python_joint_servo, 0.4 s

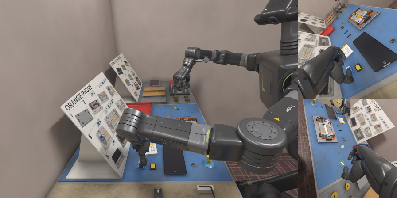R joints 95 57 -74 113 93 -65 -1, 479 -156 107, 0 0 -100, 55 84 0, 15, tips 18 26 106, 17 68 108, 7 44 74, -10 40 66, -21 39 59. L joints 86 53 -71 63 115 -84 -76, 567 347 26, 0 0 -100, -13 99 0, 26, tips 16 -19 106, 16 -75 107, 6 -44 74, -10 -40 66, -22 -39 59. Torso joints 182. Base. Camera 399 875 470, 25 -90 -37, -97 -25 -5
right.servo_j([1.656, 0.995, -1.297, 1.978, 1.620, -1.133, -0.009])
right.gripper.move(0.015)
right.move_thumb(0.018, 0.026, 0.106)
right.move_index(0.017, 0.068, 0.108)
right.move_middle(0.007, 0.044, 0.074)
right.move_ring(-0.010, 0.040, 0.066)
right.move_little(-0.021, 0.039, 0.059)
left.servo_j([1.504, 0.928, -1.246, 1.093, 2.010, -1.459, -1.325])
left.gripper.move(0.026)
left.move_thumb(0.016, -0.019, 0.106)
left.move_index(0.016, -0.075, 0.107)
left.move_middle(0.006, -0.044, 0.074)
left.move_ring(-0.010, -0.040, 0.066)
left.move_little(-0.022, -0.039, 0.059)
torso.move(0.182)
base.move(0.000, 0.000, 0.000)

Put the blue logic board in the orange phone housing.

right.move_ring(-0.010, 0.041, 0.066)
left.servo_j([1.495, 0.899, -1.242, 1.004, 2.001, -1.477, -1.389])
left.move_thumb(0.016, -0.018, 0.106)
left.move_index(0.016, -0.076, 0.107)
left.move_middle(0.006, -0.043, 0.074)
left.move_ring(-0.010, -0.040, 0.065)
left.move_little(-0.021, -0.039, 0.059)
